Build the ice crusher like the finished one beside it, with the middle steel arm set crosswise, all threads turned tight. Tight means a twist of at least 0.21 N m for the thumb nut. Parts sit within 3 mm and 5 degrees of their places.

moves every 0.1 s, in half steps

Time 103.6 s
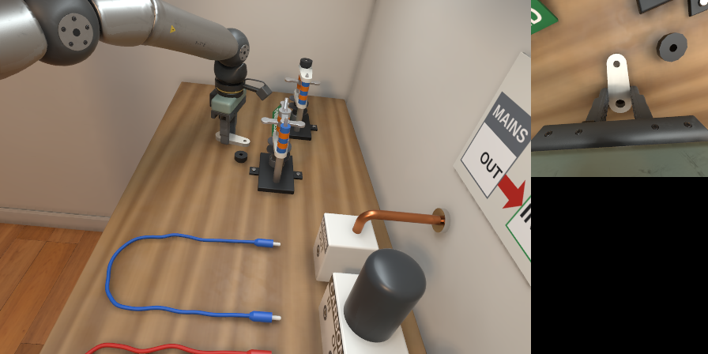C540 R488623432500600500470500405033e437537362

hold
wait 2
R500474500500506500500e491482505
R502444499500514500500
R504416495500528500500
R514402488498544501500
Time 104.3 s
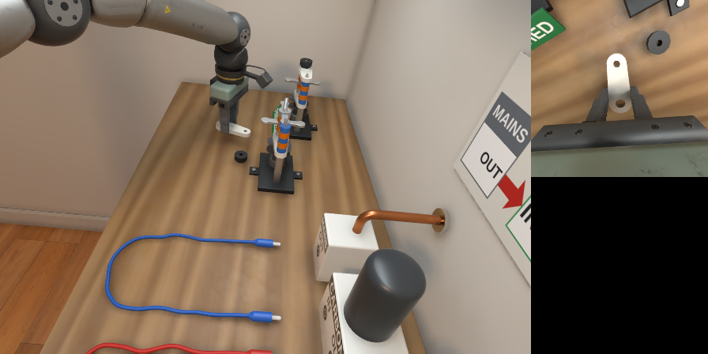C540 R488612432500600500459500409033e435529362

R521392481498558501500
R530392471500564500500
R541400458499568498500
R550410451498570501500
R561424442498570501500
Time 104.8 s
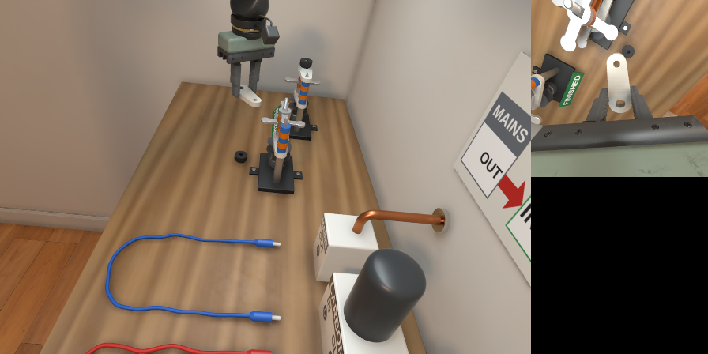C540 R498584423500600500414500449033e437515356

R569438435500568500500
R570456430500560500500
R569474431498550501500
R555494448500536500500
R537510465500522500500
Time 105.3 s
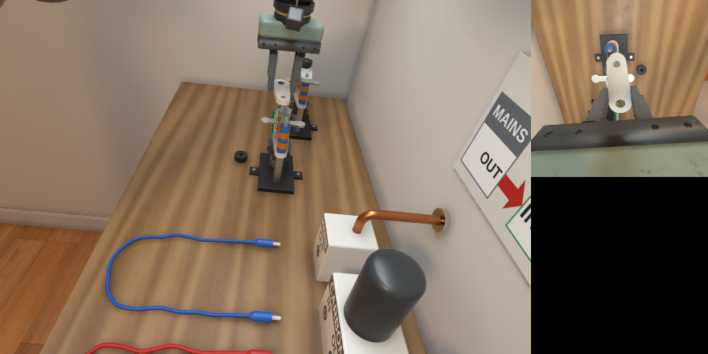C540 R516574406500600500400500499033e447514348

R518510483500510500500
hold
R500498500499500498500
hold
R500502500
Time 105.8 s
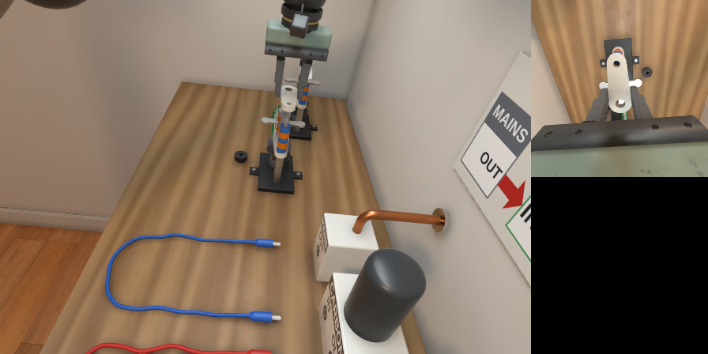C540 R519575403500600499400500504033e448515347

R497508499502498499500
R497514499503496501500
R500518500
R503522501500500500500
R500524500
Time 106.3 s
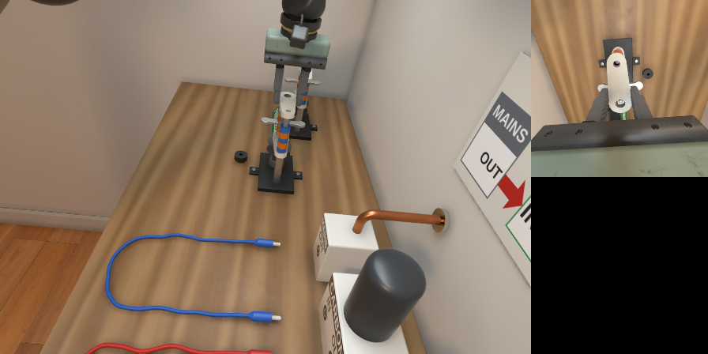C540 R519579403500600500400500502033e448515347

R499524498
R500524500
R500518500
R500510500
hold
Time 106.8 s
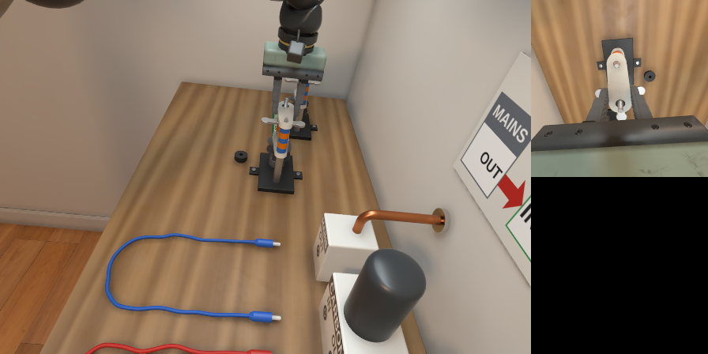C540 R518584403500600500400500502033e447515348

hold
R500500500500500500511
hold
hold
hold
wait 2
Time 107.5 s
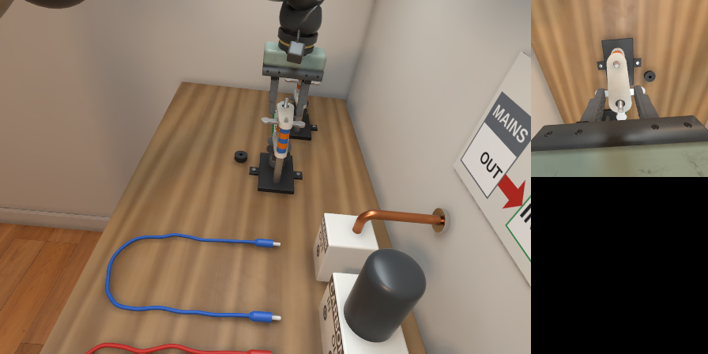C540 R518584403500600500400500502044e447515348

R500476500
R498448501500498500500
R487424505497486499500
R470424512493472500503
R444468523491460501500
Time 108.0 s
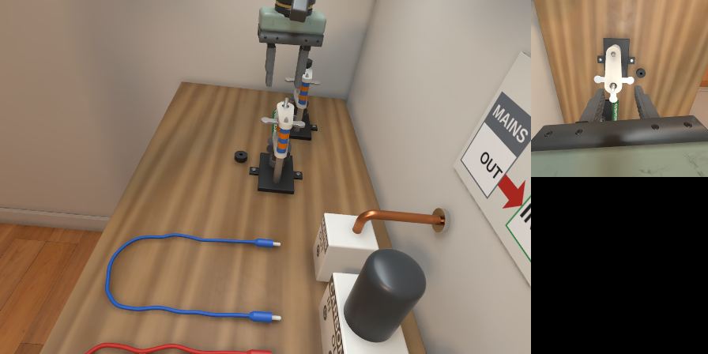C540 R515570405501600498400500492045e445511348

R426526528490452499500
R433570527489444497500
R449594520488442495500e460496534
R468608512488442495500
R475610509489444493500
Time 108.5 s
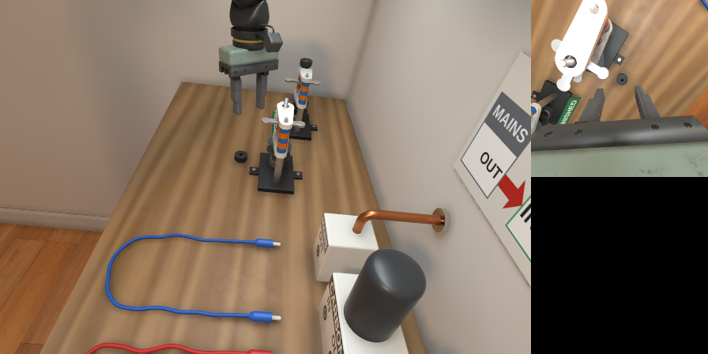C540 R499592410508599488421499439047e434506355

R485608506492450493500
R491600505494456494500
R498580501497468495500
R498558501498480497500
R499530503
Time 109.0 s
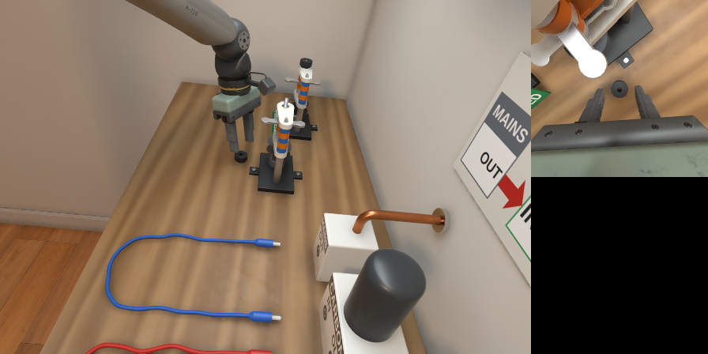C540 R498614411517598488444499417047e433514360

R500510500499498498500
hold
hold
R500512500503500501500
R500526500
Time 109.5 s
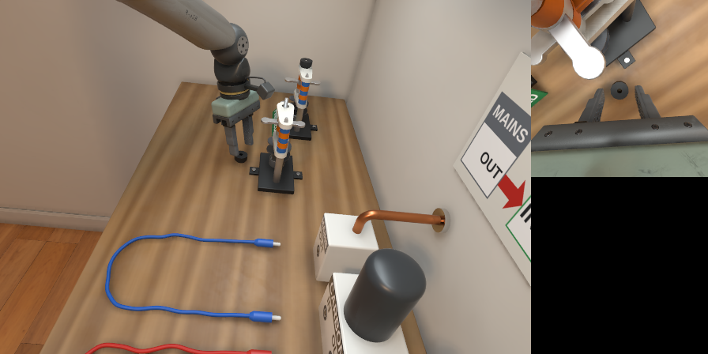C540 R498616411517598489445500417047e433515360

R500532500
R501530502
R500522500
R500510500
R500504500
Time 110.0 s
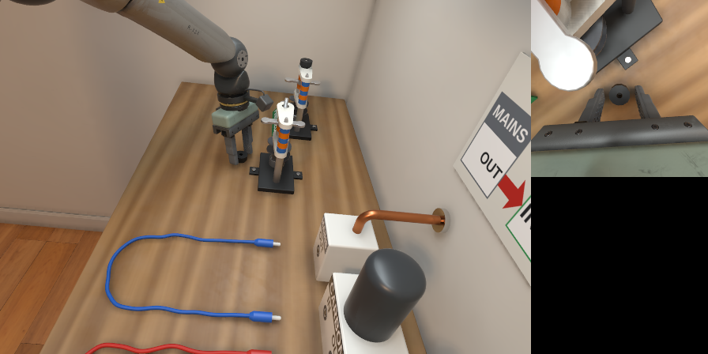C540 R498622411517598489445500417047e434519361

R500502500500500500460
R500500500500500500460
R500500500500500500461
hold
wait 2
R500474500
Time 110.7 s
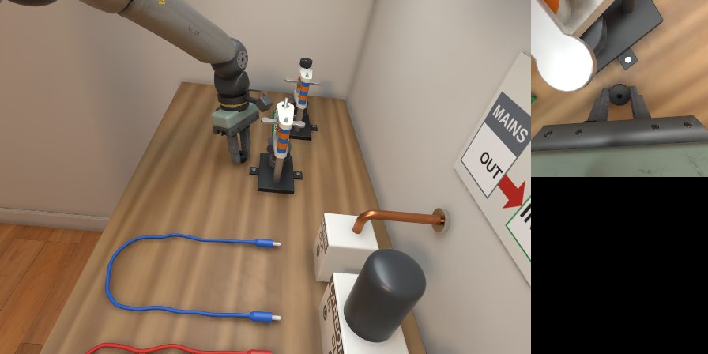C540 R498622411517598489445500417030e434519361

R500446500
R500418500
R500404500500496500500
R503392501500484500500e483438482
R504390500498470501500
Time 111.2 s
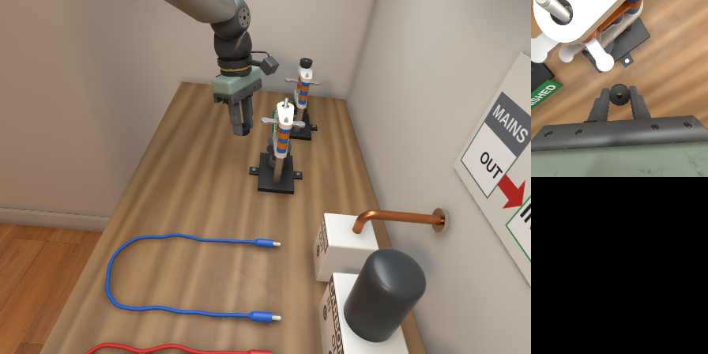C540 R498599412518598490449501414030e431505357

R510390501498456501500
R520390498500446500500
R535396494500440500500
R551412489500438500500
R570454485500442500500
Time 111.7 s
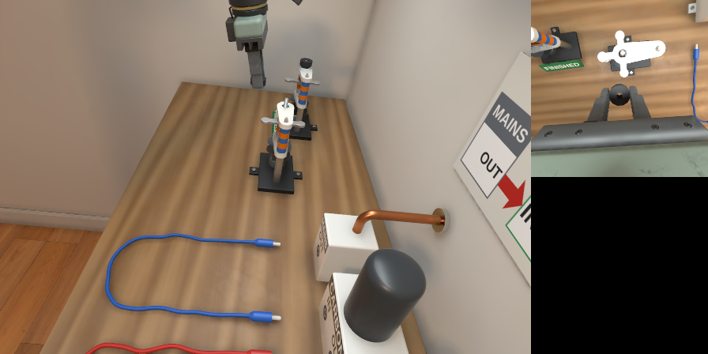C540 R506571410521598499498500400030e434493346

R580494482500450500500
R561524486500466500500
R534532492500480500500
R512520498500490500500
hold
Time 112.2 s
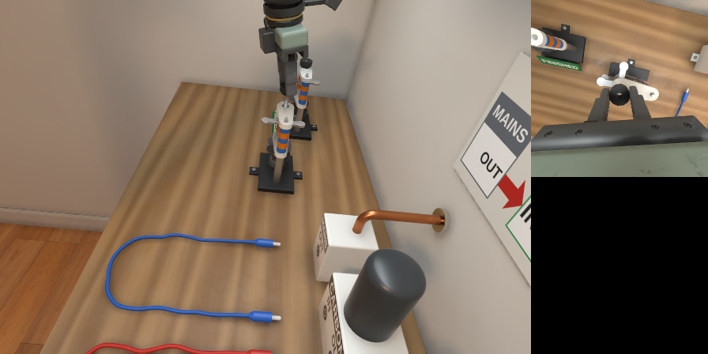C540 R519574407520598505526499404030e443500343

hold
hold
R501508502
R501512502502498499500
R501516502
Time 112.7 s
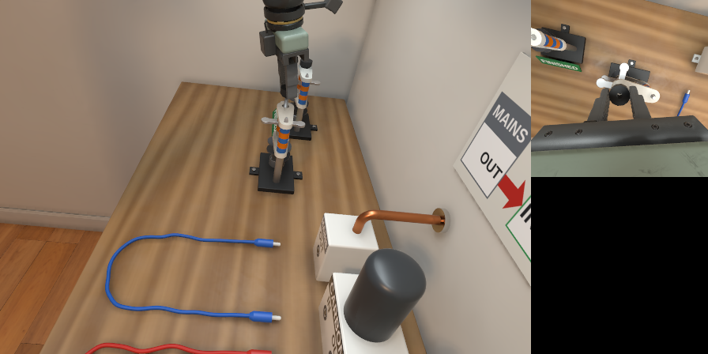C540 R519575408520598506527500404030e444500343

R499518498
R500520500
R500520500
R500510500
hold
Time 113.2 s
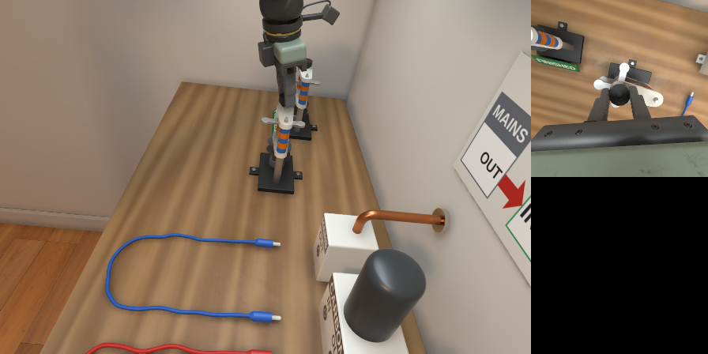C540 R519579407520598506528500404030e444501343

hold
R501500502500500500512
hold
hold
hold
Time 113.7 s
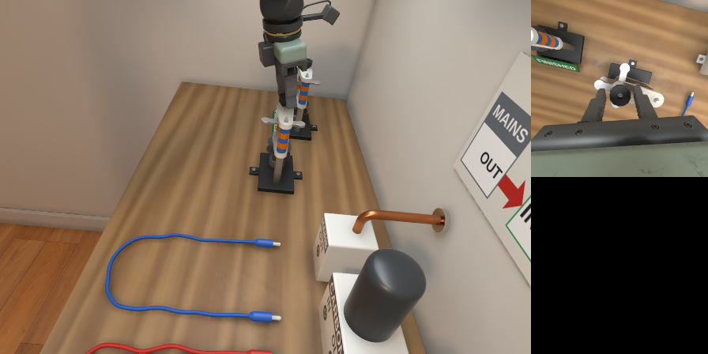C540 R519580408520598506528500404042e444501343

R500500500499500505500
R500500500496502516500
R500502500494502522500
R498504501495500524500
R497502499497500518500
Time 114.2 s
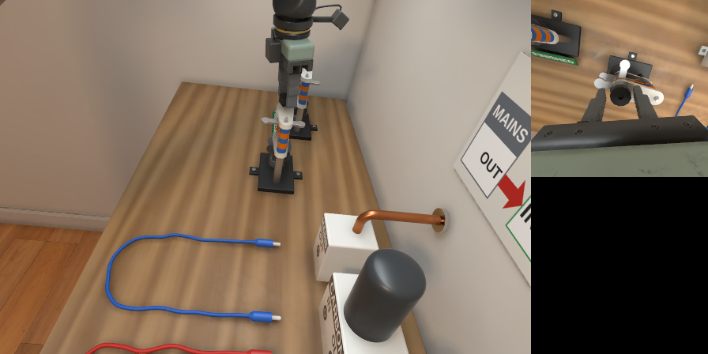C540 R519580408508600502527500404042e450514345

R499502498499500510500
hold
hold
R500502500500500500460
R500500500500500500460
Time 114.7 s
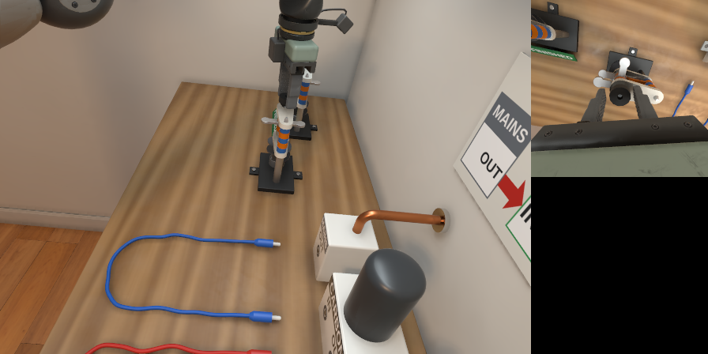C540 R519580407501600501527501404042e451519345

R500500500500500500460
R500500500
hold
R500500500500500500470
hold
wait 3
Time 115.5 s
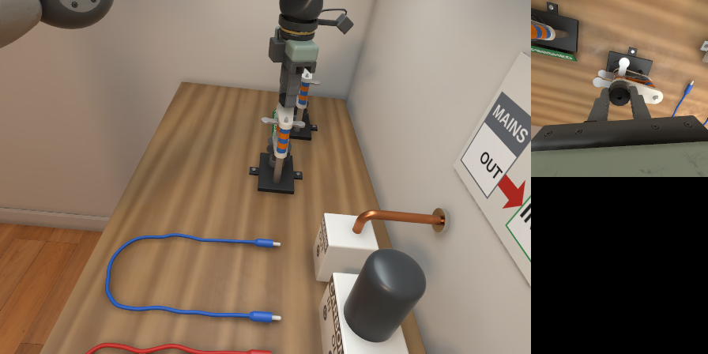C540 R519580407501600501527501404030e451519345

R499500503500546500500
R499500503502592499500
R499500503503606501500
R499500503503608501500
R499500503503610501500
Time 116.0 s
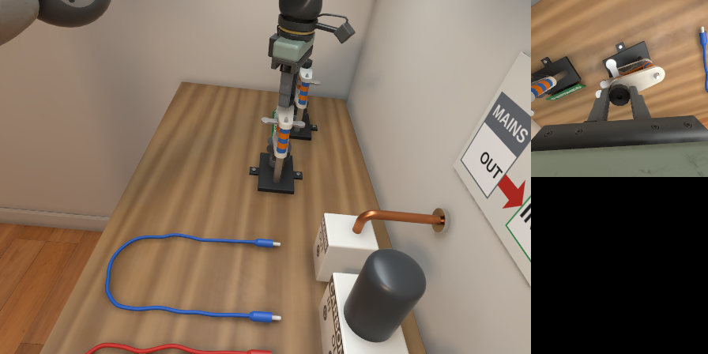C540 R519580407502600500454501411030e450519346

R499500503505608501500
R499500503505608501500
R500500504504608500500
R500500504503608501500
R502500503503608501500
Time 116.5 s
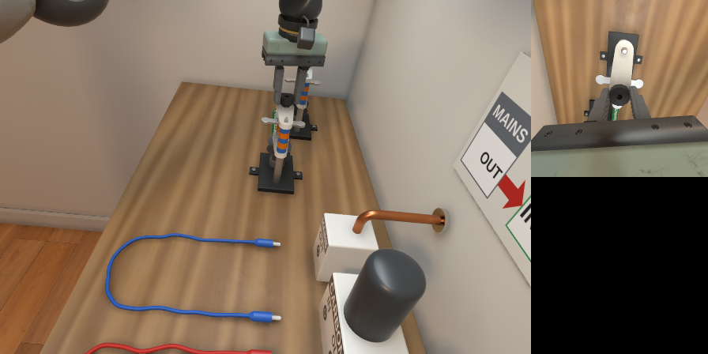C540 R519580407501600500400501494030e450520347

R502500503504608500500
R502500503504608500500
R502500503504610500500
R502500503504610500500
R502500503503608501500
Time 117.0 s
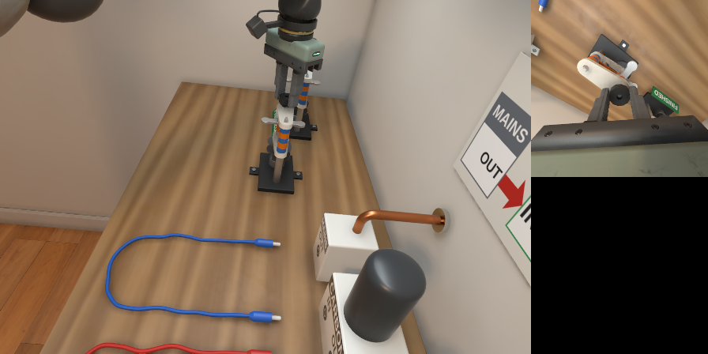C540 R518580407502600500444501583030e448519349

R504500502503608501500
R504500502504608500500
R504500502504608500500
R504500502504608500500
R504500502504608500500
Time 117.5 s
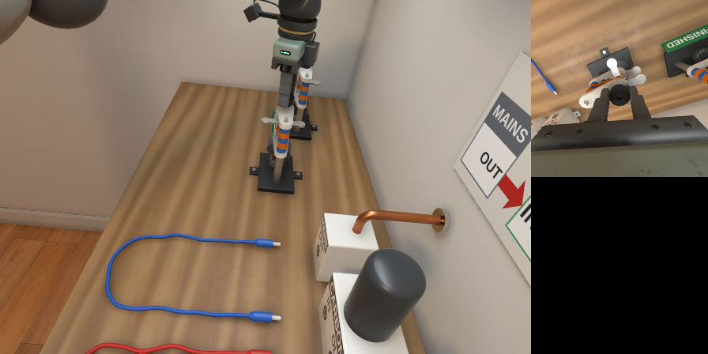C540 R518580407501600499542500591030e448521350

R503500501504608500500
R503500501504610500500
R503500501504610500500
R503500501503608498500
R503500501502608499500
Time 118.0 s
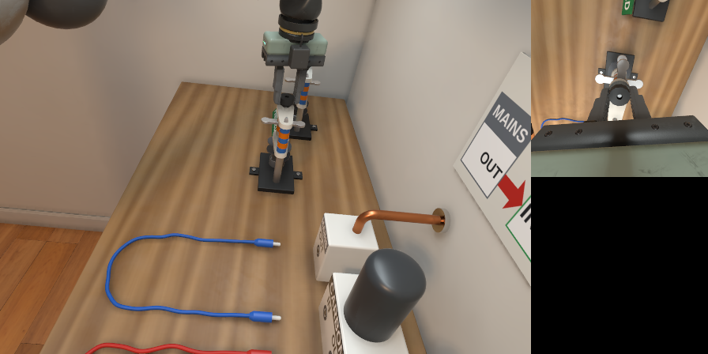C540 R518580407501600501600499510030e447521350

R502500499502600499500
R502500499502562499500
R502500499502522499500
hold
hold
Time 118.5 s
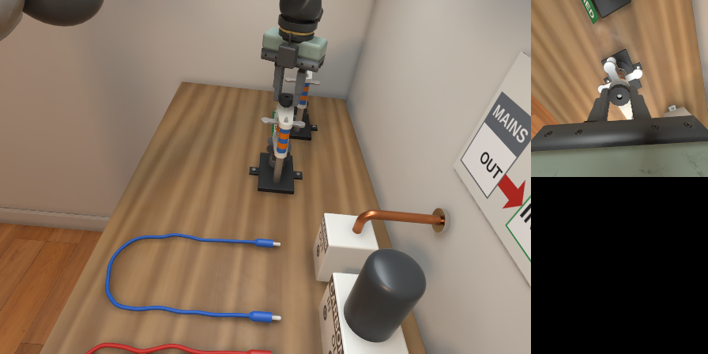C540 R519580407501600501592499462030e447521351

R500500500500500500510
hold
hold
hold
R501500502500474500500
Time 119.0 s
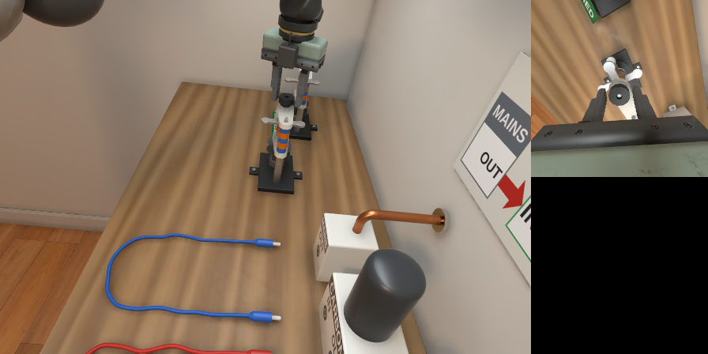C540 R519580407501600501592499462040e447521351

R501500502499428498500
R502502499499398498500e494496501
R500500500499390498500
R500500500499390498500
R500500500497390499500
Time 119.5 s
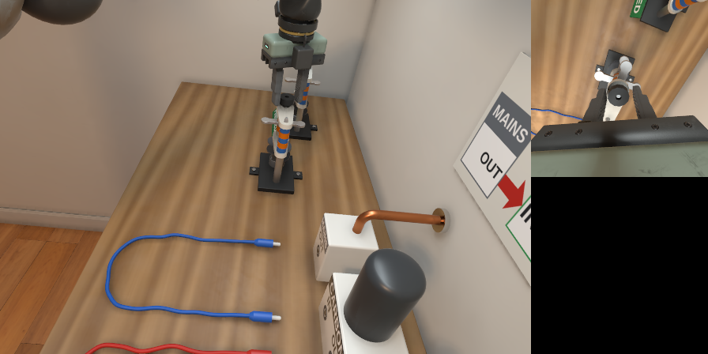C540 R519580407502600501588498547040e447520351

R500498500497388499500
R500500500497388499500
R499500498499390498500
R499500498499390498500
R500498500497388499500
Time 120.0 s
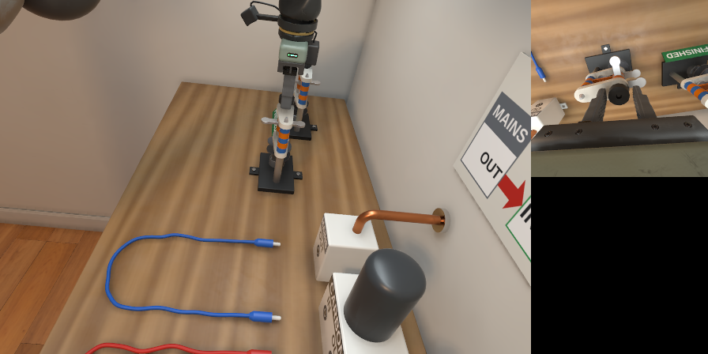C540 R519580407502600501502499600040e447519349

R500500500497388499500
R500502500497390499500
R500500500499390498500
R500502500497388499500
R500500500497388499500
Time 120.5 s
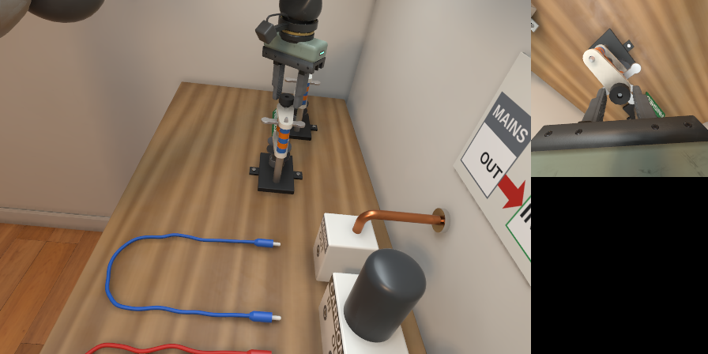C540 R519580407502600501413501550040e449519348

R500500500499390498500
R500500500499390498500
R500498500497388499500
R500500500497388499500
R500500500499390498500
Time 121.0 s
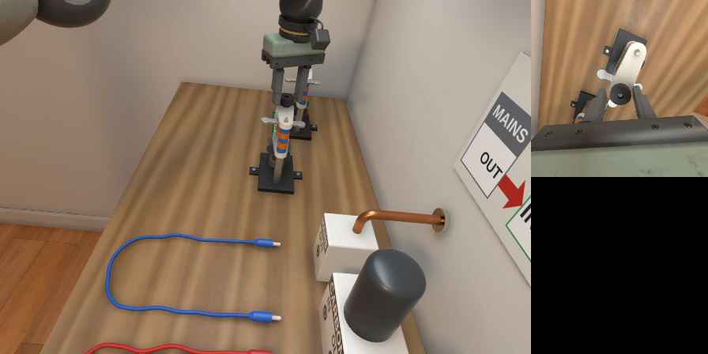C540 R519580407502600501414502449040e450519347

R500500500499390498500
R500500500499390498500
R500500500497388499500
R500498500497402499500
R501502502499428498500
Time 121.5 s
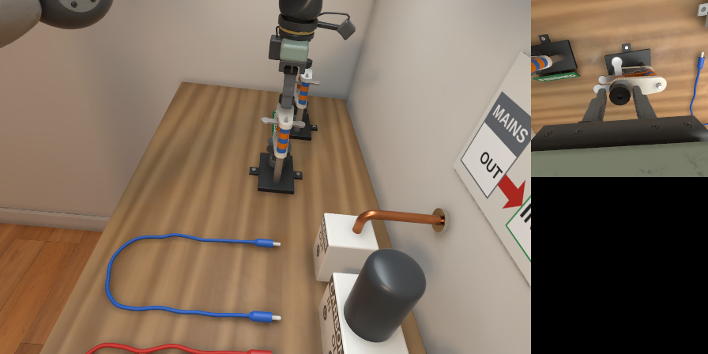C540 R519580407502600501499501400040e451520346

R500502500500456500485
R500500500500482500500
hold
hold
R501500502500526500500
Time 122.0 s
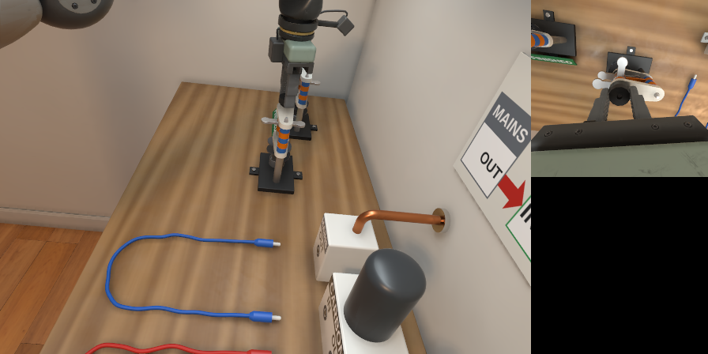C540 R519580407502600501518501402030e451519345

R501500502503574501500
R501500502503606501500
R501500502503616501500
R499500503503616501500
R499502503503616501500
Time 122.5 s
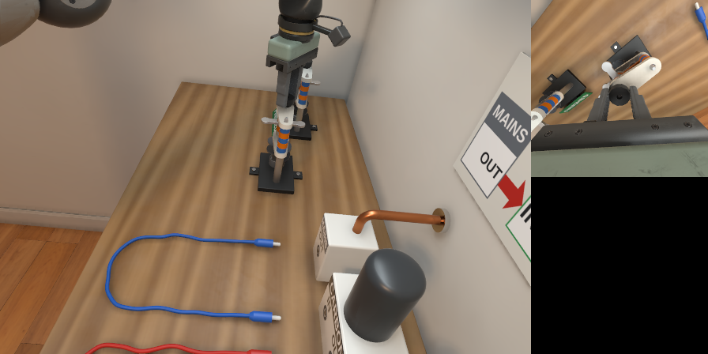C540 R519580407502600500433501425030e450520346

R501502502504616500500
R502502503504616500500
R502502503504616500500
R502502503504616500500
R502502503503614501500
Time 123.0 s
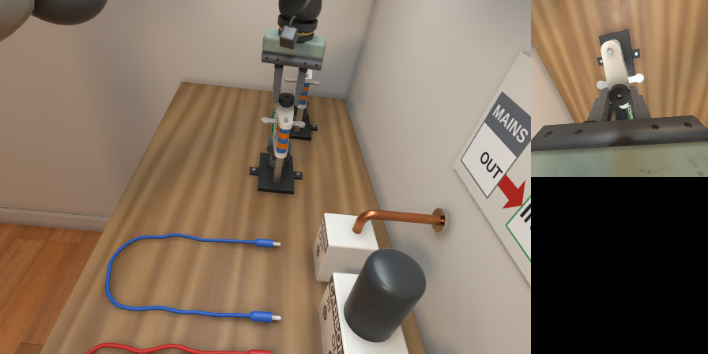C540 R518580407502600501403501526030e449519347

R502502503503614501500
R502502503503616501500e491502508
R502502503503616501500
R502502503504616500500
R504502502504616500500
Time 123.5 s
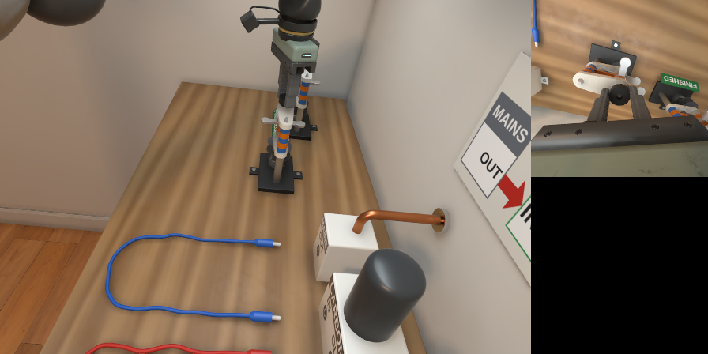C540 R518580407502600500479500598030e448520349

R504502502504616500500
R504502502504614500500
R503502501505614501500
R503502501505616501500
R503502501503616501500
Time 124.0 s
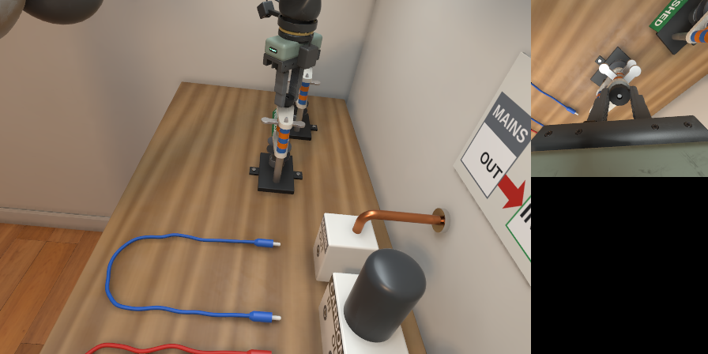C540 R518580407501600501570499571030e447520350

R503502501503616501500
R503502501503616501500
R503502501503616501500
R503500501502590499500
R503500501502542499500
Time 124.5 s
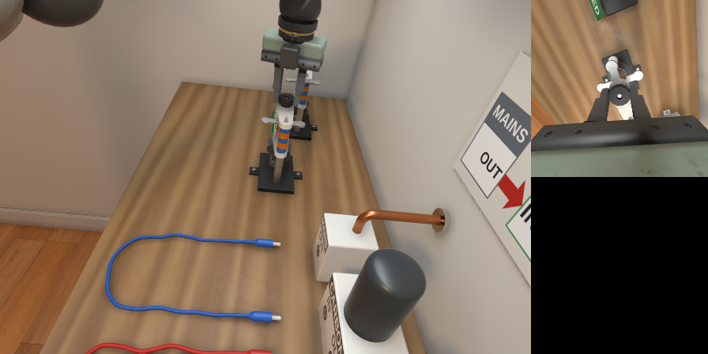C540 R519580407502600501594499466030e446521351

hold
hold
R501500502500500500510
hold
hold
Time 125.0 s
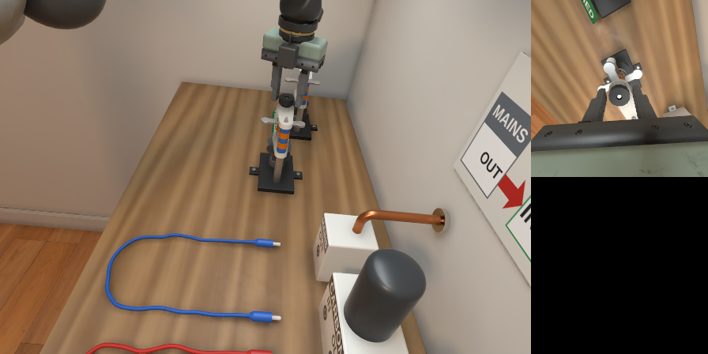C540 R519580408501600501592499462040e447522351

hold
R500500500500492500500
R500502500500452500500
R500502500499412498500
R502500499499394498500
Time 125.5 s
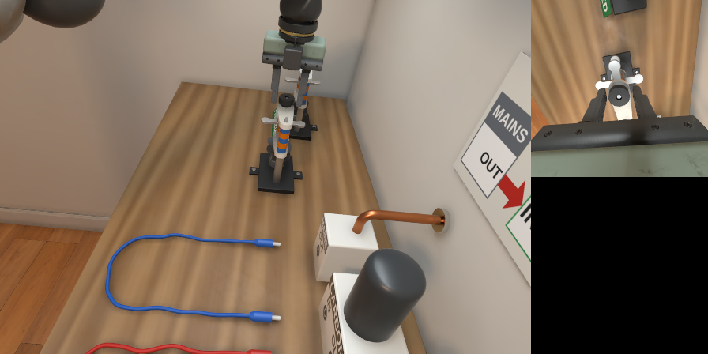C540 R519581407501600501599499486040e447521351

R500498500499390498500
R500500500499388498500
R500498500497388499500
R501500497497390499500
R499502498499390498500
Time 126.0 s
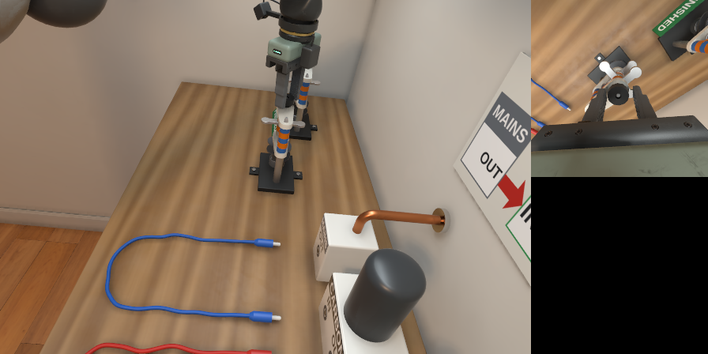C540 R519580407502600501561498579040e448520349

R498498501499390498500
R500500500497390499500
R500502500497390499500
R500500500499390498500
R500498500499388498500
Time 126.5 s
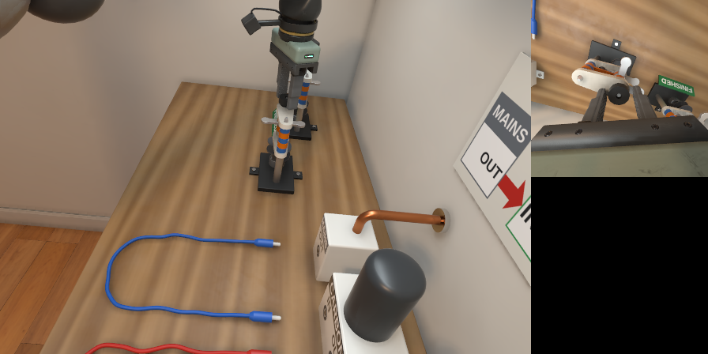C540 R519580407502600501452500588040e448519348

R500500500497388499500
R500500500497390499500
R500502500499390498500
R500500500499390498500e498498501
R500500500499390498500
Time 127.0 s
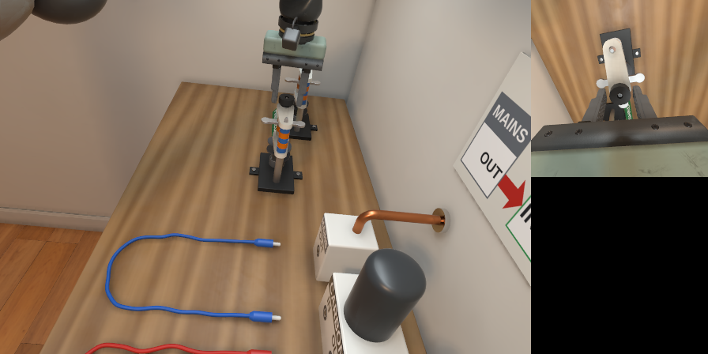C540 R519580407502600501400502501040e449519347

R498502501497390499500
R502498499497390499500
R500500500499388498500
R500500500499388498500
R500498500499390498500
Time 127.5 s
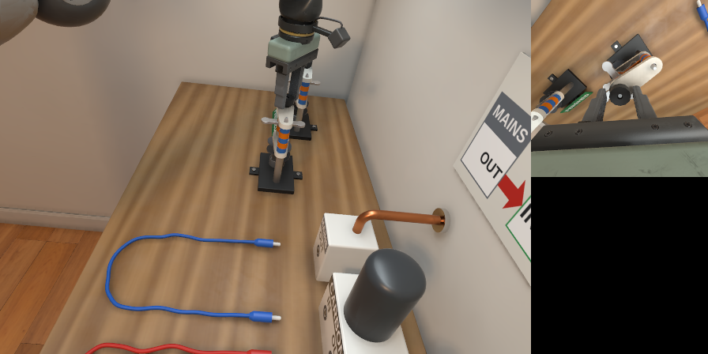C540 R519580407502600501450502413040e450519346

R500502500499394498500
R500502500499416498500
R500498500499442498485
R500500500500470500500
R500500500500490500500
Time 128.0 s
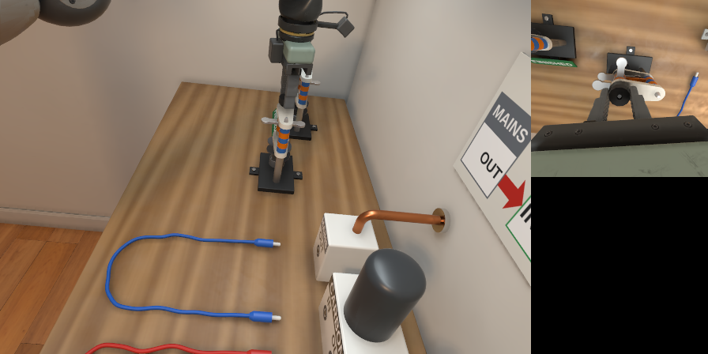C540 R519580407502600501516501401030e451519345

hold
R499500503500508500500
R499500503501550502500
R499500503503592501500
R499500503503612501500
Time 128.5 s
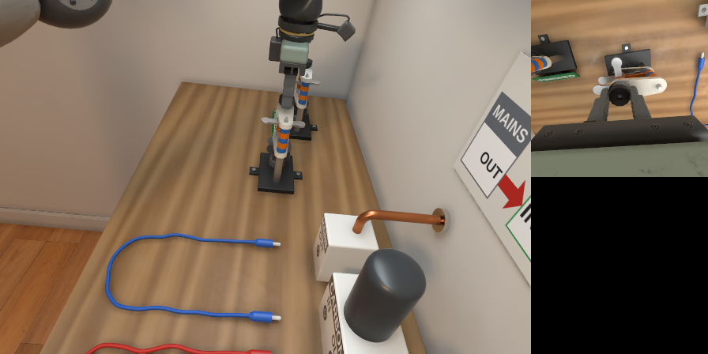C540 R519580407502600501481501402030e451519346

R499500503503616501500
R499500503504616502500
R499500503505618501500
R500500504504616500500
R500500504503616501500
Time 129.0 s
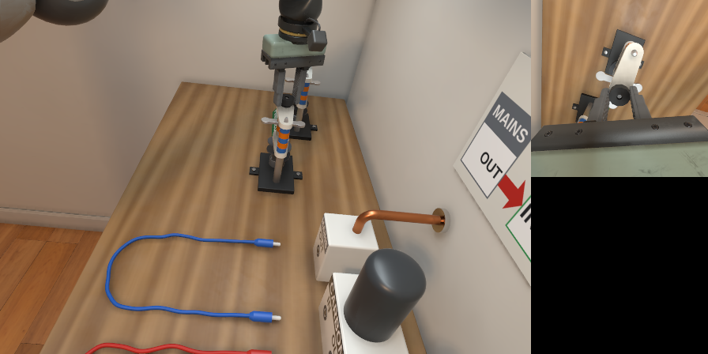C540 R519581407501600501407502463030e450519347

R502500503503616501500
R502500503503614501500
R502500503504614500500
R502500503504616500500
R502500503503616501500
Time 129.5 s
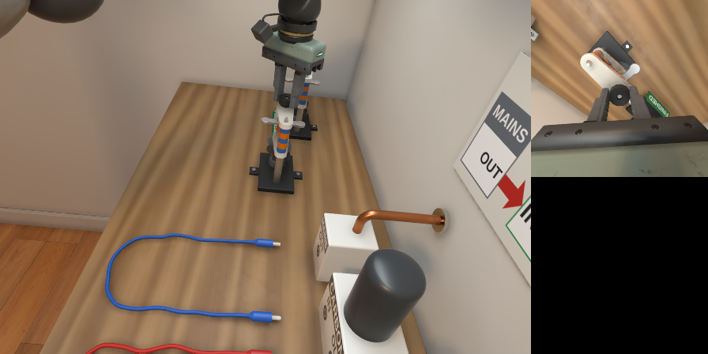C540 R518581407502600500432501573030e448519348

R502500503503616501500
R504500502504614500500
R504500502504614500500
R504500502504616500500
R504500502504616500500
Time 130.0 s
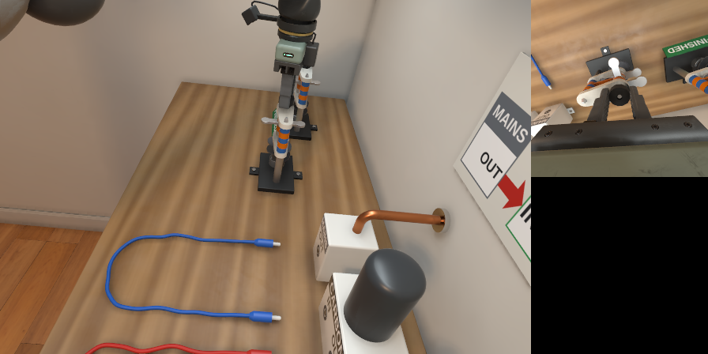C540 R518581407502600500534499594030e448520350

R503500501504616500500
R503500501504614500500
R503500501504614500500
R503500501503616501500
R503500501503616501500
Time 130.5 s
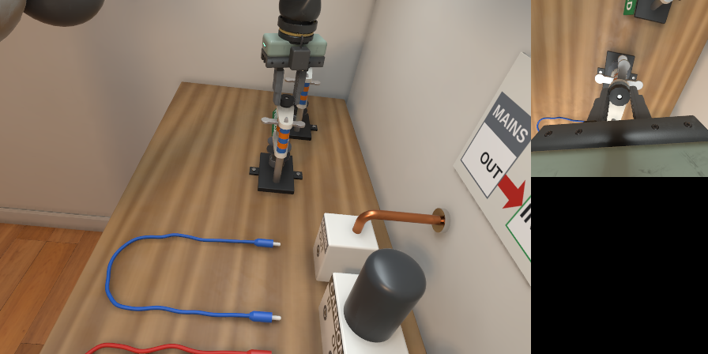C540 R518581407501600501599499513030e447521350

R503500501503606501500
R502500499502566499500
hold
R500500500500504500500
hold
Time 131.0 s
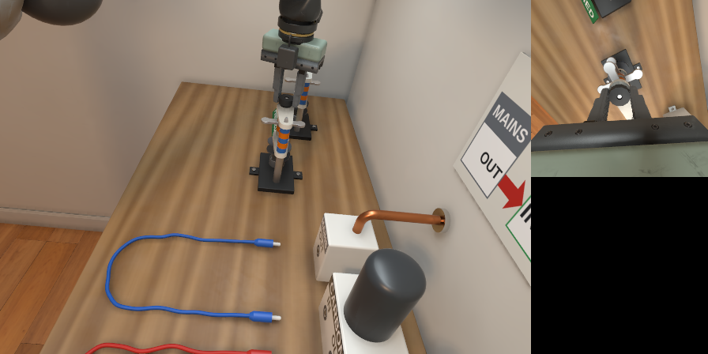C540 R519581407502600501592499462030e446521351

hold
R502500499500500500510
hold
hold
hold
